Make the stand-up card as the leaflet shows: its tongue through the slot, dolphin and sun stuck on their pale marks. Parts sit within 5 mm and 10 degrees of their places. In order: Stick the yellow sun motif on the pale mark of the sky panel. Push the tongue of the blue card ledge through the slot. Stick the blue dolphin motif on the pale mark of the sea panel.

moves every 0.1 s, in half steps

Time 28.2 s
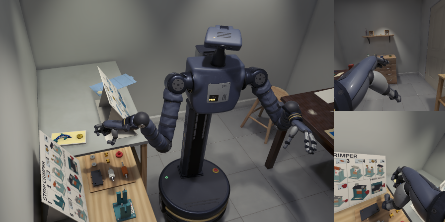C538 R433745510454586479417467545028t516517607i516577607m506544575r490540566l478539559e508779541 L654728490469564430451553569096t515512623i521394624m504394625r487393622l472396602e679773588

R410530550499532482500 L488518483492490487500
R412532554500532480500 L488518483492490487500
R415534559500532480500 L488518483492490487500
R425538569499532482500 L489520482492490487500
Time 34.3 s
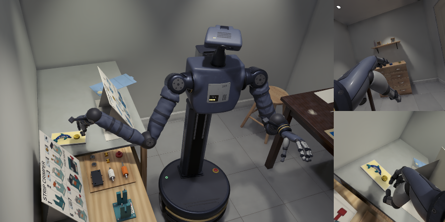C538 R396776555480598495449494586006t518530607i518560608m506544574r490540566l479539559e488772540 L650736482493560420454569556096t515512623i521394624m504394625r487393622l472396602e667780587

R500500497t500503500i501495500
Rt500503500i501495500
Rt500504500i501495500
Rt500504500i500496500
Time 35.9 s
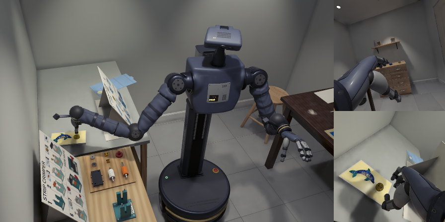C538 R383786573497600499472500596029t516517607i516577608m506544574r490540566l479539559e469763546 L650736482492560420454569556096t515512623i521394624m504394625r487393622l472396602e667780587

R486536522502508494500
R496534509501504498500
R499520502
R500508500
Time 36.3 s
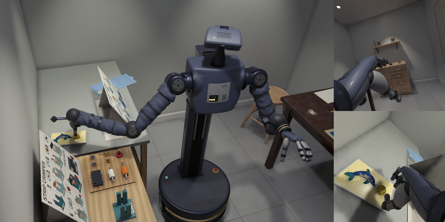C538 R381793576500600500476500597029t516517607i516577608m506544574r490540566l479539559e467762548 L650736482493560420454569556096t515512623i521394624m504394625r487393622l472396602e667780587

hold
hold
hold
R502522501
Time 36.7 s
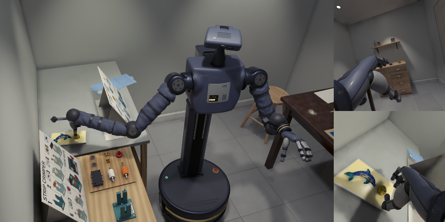C538 R381793576499600500476500597029t516517607i516577608m506544574r490540566l479539559e467762548 L650736482493560420454569556096t515512623i521394624m504394625r487393622l472396602e667780587

R502544501
R502550501
R502542501
R502536501
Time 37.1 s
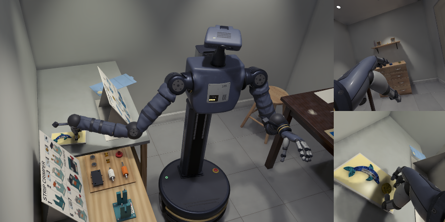C538 R382803576500600500476500597029t516517607i516577608m506544574r490540566l479539559e469764550 L650736482493560420454569556096t515512623i521394624m504394625r487393622l472396602e667780587

R500528500
R500516500
hold
hold
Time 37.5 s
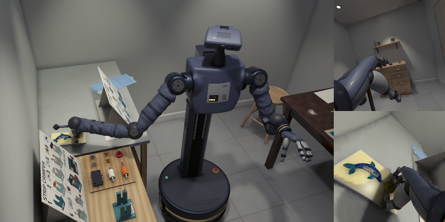C538 R382806576500600500476500597029t516517607i516577608m506544574r490540566l479539559e469765550 L650736482493560420454569556096t515512623i521394624m504394625r487393622l472396602e667780587

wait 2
Rt500505500i500496500
Rt500506500i500495500
Ri500495500
Ri501495500
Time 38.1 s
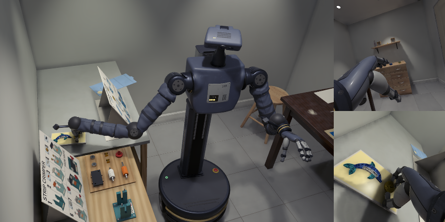C538 R382806576500600500476500597021t516522607i517572608m506544574r490540566l479539559e469765550 L650736482493560420454569556096t515512623i521394624m504394625r487393622l472396602e667780587

Ri501495500
Rt500498500i500499500
Rt500499499i500499499m500500499r500500499
Rt500502498i500498498m500500497r500500497l501500497
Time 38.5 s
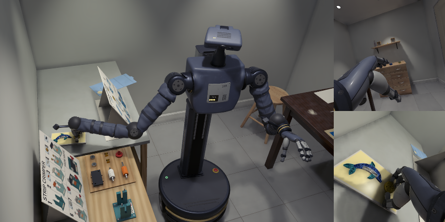C538 R382806576500600500476500597021t516521607i517570608m506544574r490540566l479539559e469765550 L650736482493560420454569556096t515512623i521394624m504394625r487393622l472396602e667780587

Rt500502499i500497499
Rt501504499i501496499m500500497r500500497
Rm500500497r500500497l500500498
Ri500495499m500500497r500500497l500500498
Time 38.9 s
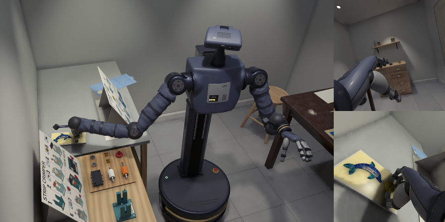C538 R382806576500600500476500597019t517523606i517569607m506544570r490540562l479539556e469765550 L650736482493560420454569556096t515512623i521394624m504394625r487393622l472396602e667780587

Rm500500497r500500497l500501498
R500498500i501495499m500500497r500501498l500501498
R500492500t499502499m500500497
R500484500
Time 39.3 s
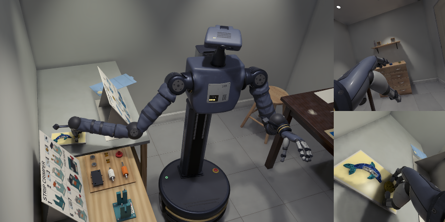C538 R382806576500600500476500597019t517523607i517569608m506544566r491541559l479540553e469765550 L650736482493560420454569556096t515512623i521394624m504394625r487393622l472396602e667780587

R500478500m500501499r499501499l500501499
R500470500
R500456500
R505442494499498502500r500501499
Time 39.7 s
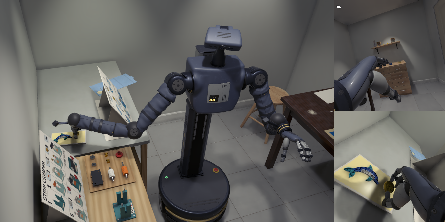C538 R382799576499600500476500597019t517523607i517569608m506545565r490541558l478541553e468764549 L650736482493560420454569556096t515512623i521394624m504394625r487393622l472396602e667780587

R516434472498488506500
R530432447498478513500
R542434429498472519500
R545436421500470520500e565530471
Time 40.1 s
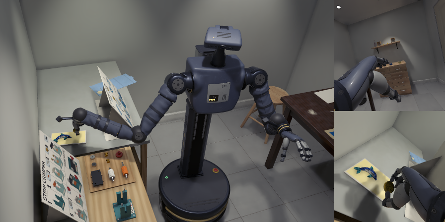C538 R387785567491600498463498593019t517523607i517569608m506545565r490542558l478541552e477767543 L650736482493560420454569556096t515512623i521394624m504394625r487393622l472396602e667780587

R544438418497468520500
R544438418497468520500
R544438418497468520500
R546438419497468520500
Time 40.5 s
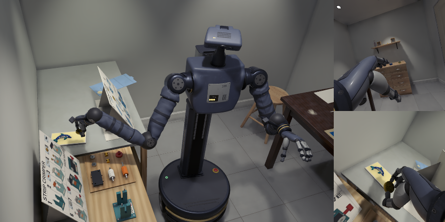C538 R396771549476597493443492582019t517523607i517569608m506545565r490542558l478541552e489771538 L650736482493560420454569556096t515512623i521394624m504394625r487393622l472396602e667780587

R545438421497468520500e546514489
R545440421497468520500e540512493
R546444422497468520500e541512496
R550448425496468522500e542514497
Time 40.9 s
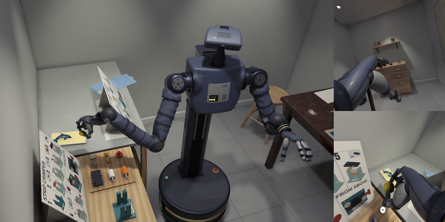C538 R406758532464592484428484567019t517523607i517569608m506545565r490542558l478541552e499774536 L650736482493560420454569556096t515512623i521394624m504394625r487393622l472396602e667780587

R556454429496468522500e545516504
R562460432497468520500e547518508
R565466434497468520500e548520513
R566468437497468520500e531528531
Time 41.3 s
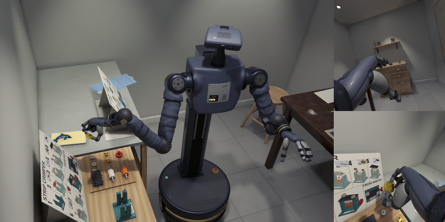C538 R419749517456585472417473549019t517523607i517569608m506545565r490542558l478541552e508777538 L650736482493560420454569556096t515512623i521394624m504394625r487393622l472396602e667780587

R566468440496466522500e498534559
R567470441496466522500e482532567
R566472440497468520500e471524561
R567472438497468520500e482516544
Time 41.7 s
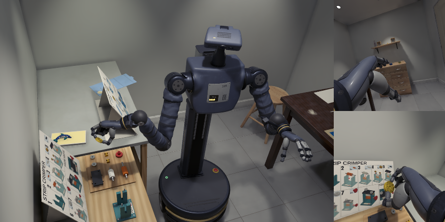C538 R433742503451577459413460529019t517523607i517569608m506545565r490542558l478541552e506784550 L650736482493560420454569556096t515512623i521394624m504394625r487393622l472396602e667780587

R568472436497468520500e498512526
R568472436497466520500e506508515
R567472438499466522500e503506512
R566470440499468522500e500504510
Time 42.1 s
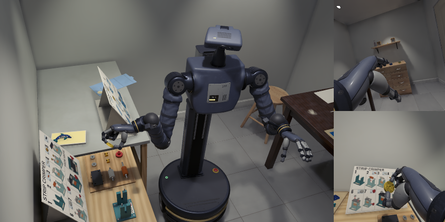C538 R448736490451568446416446509019t517523607i517569608m506545565r490542558l478541552e506785554 L650736482493560420454569556096t515512623i521394624m504394625r487393622l472396602e667780587

R566470440496468522500e497502508
R567470438496466522500e494500505
R567472438497466520500e496498499
R566470437497466520500e503496492
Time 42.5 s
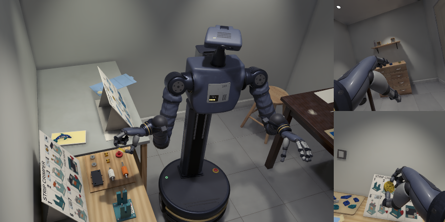C538 R463729476455559433426434491019t517523607i517569608m506545565r490542558l478541552e506785554 L650736482493560420454569556096t515512623i521394624m504394625r487393622l472396602e667780587

R566470437497466520500e497496490
R567470438497468520500e484494488
R564470438496468522500
R564470438496466522500
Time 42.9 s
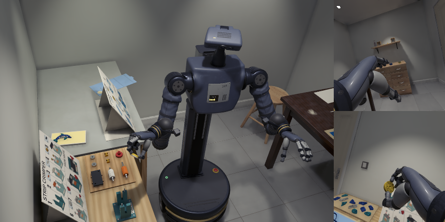C538 R478722463463551423441423477019t517523607i517569608m506545565r490542558l478541552e503784551 L650736482493560420454569556096t515512623i521394624m504394625r487393622l472396602e667780587

R564470438497466520500
R563472440497468520500
R550476450498474516500
R535482464499480512500
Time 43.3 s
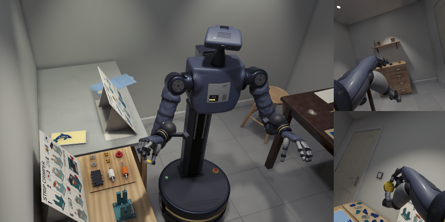C538 R492717450474546415459415467019t517523607i517569608m506545565r490542558l478541552e499780546 L650736482493560420454569556096t515512623i521394624m504394625r487393622l472396602e667780587

R519490482498488506500
R508496493
R501498498499498502500
hold
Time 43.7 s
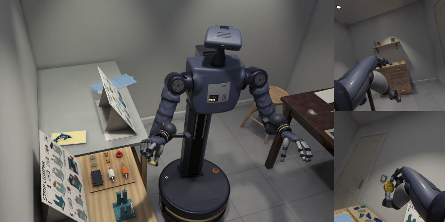C538 R494715447478544413463414466019t517523607i517569608m506545565r490542558l478541552e497779545 L650736482493560420454569556096t515512623i521394624m504394625r487393622l472396602e667780587

hold
hold
B496500500
B490500500
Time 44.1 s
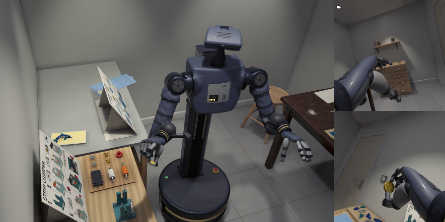C538 R494715448478544413464413466019t517523607i517569608m506545565r490542558l478541552e497779546 L650736482493560420454569556096t515512623i521394624m504394625r487393622l472396602e667780588

B483500499
B476500499
B469500499
B462500499
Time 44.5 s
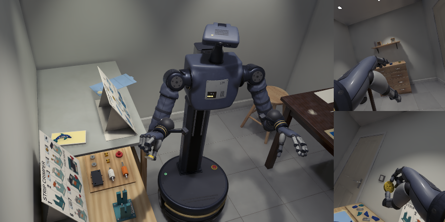C538 R492715457477544413463413466019t517523607i517569608m506545565r490542558l478541552e494779555 L648736491492560420455569556096t515512623i521394624m504394625r487393622l472396602e665780597

B456500498
B450500498
B445500498
B441500498
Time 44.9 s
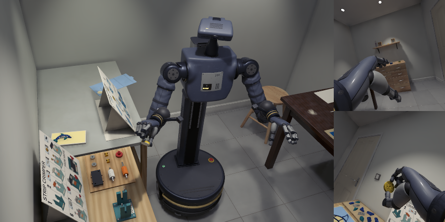C538 R486715478477544413463413466019t517523607i517569608m506545565r490542558l478541552e490779576 L643736511492560420455569557096t515512623i521394624m504394625r487393622l472396602e660780617

B437500497
B433500497
B430500497
B428500497
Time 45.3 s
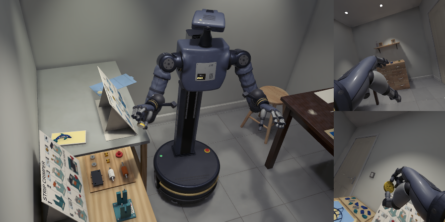C538 R479715506476544413463413466019t517523607i517569608m506545565r490542558l478541552e483779604 L636736538491560420455569557096t515512623i521394624m504394625r487393622l472396602e654780643

B427500497
B426500497
B426501497
B426501497
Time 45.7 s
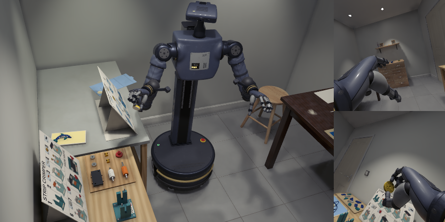C538 R471715538475544414463413467019t517523607i517569608m506545565r490542558l478541552e476779635 L628736568491560421456569557096t515512623i521394624m504394625r487393622l472396602e648780673

B428500498
B431500499
B434500498
B437500498
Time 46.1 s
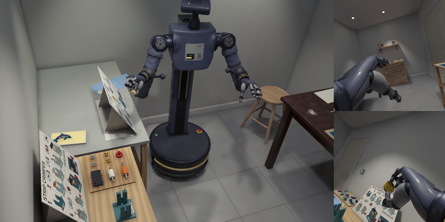C538 R465715568475544414462413467019t517523607i517569608m506545565r490542558l478541552e470779665 L622736597490560421456569557096t515512623i521394624m504394625r487393622l472396602e642780702

B441500498
B446500497
B451500498
B457500498
